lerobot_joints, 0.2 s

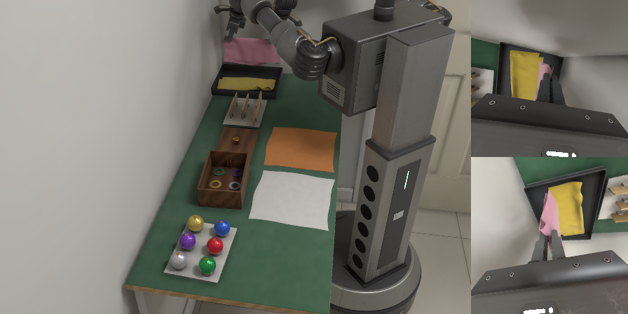R joints 105 -6 -101 70 -72 -1 117, 626 56 217, 36 10 -93, -73 64 -21, 10. L joints 106 7 -119 53 -68 10 9, 745 193 216, 35 10 -93, 74 -64 21, 3. Torso joints 705. Base. Camera -1067 1119 1120, 71 -36 -61, -48 -88 -4
{"right_j1.pos": 104.9, "right_j2.pos": -6.3, "right_j3.pos": -101.4, "right_j4.pos": 70.1, "right_j5.pos": -72.1, "right_j6.pos": -0.9, "right_j7.pos": 117.0, "right_grip.pos": 9, "left_j1.pos": 106.5, "left_j2.pos": 6.7, "left_j3.pos": -119.5, "left_j4.pos": 52.6, "left_j5.pos": -67.6, "left_j6.pos": 10.3, "left_j7.pos": 9.2, "left_grip.pos": 3, "t1.pos": 704.7, "forward.pos": 0.0, "left.pos": 0.0, "turn_left.pos": 0.0}

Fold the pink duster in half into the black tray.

{"right_j1.pos": 105.0, "right_j2.pos": -6.3, "right_j3.pos": -101.4, "right_j4.pos": 70.2, "right_j5.pos": -72.1, "right_j6.pos": -0.9, "right_j7.pos": 117.1, "right_grip.pos": 6, "left_j1.pos": 106.5, "left_j2.pos": 6.8, "left_j3.pos": -119.5, "left_j4.pos": 52.6, "left_j5.pos": -67.6, "left_j6.pos": 10.3, "left_j7.pos": 9.3, "left_grip.pos": 5, "t1.pos": 704.7, "forward.pos": 0.1, "left.pos": 0.0, "turn_left.pos": 0.0}
